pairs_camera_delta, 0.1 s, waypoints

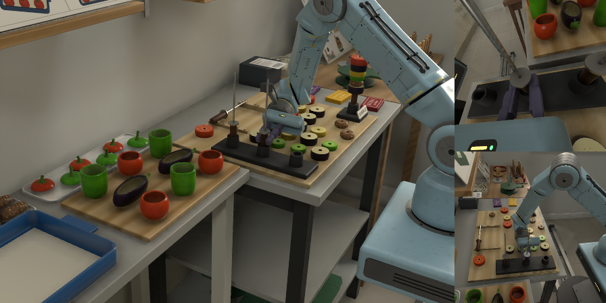R 86 -34 1340, -50 66 -56, -85 -25 46, 17. Camera 636, 2 -90 -45

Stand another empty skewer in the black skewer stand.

position x=+0 y=-1 z=+0 rotation rx=+0.5 ry=-0.3 rz=+0.1 grip=+12
